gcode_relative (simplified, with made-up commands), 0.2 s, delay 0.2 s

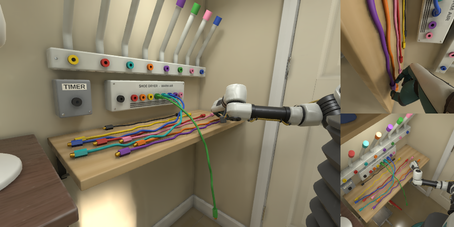R 379 -578 801, -28 -74 -61, 92 -38 3, 12, tips 16 28 124, 15 66 126, 6 43 74, -10 40 66, -21 39 60. Base. Camera 328 265 979, 37 -91 -20, -92 -38 3

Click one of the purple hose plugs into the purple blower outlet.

G91 G1 X-3.0 Y1.1 Z0.5 A0.0 B0.0 C0.0 S12.1
